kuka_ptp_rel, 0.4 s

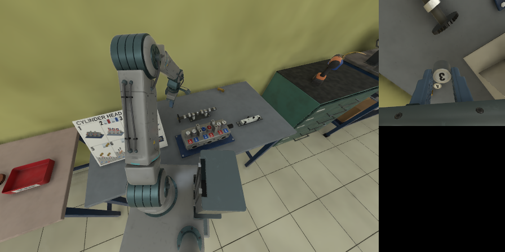R joints 88 34 -10 100 24 47 -101, 56 -529 173, 20 -5 -98, 21 98 0, 27. Torso joints 605. Base. Head -89 54. Camera -75 77 766, 1 -58 -81, -100 -2 0

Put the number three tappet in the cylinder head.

PTP_REL {A1 9.00, A2 -5.81, A3 0.32, A4 7.00, A5 -3.10, A6 2.03, A7 -16.76}
GRIP(0.0)
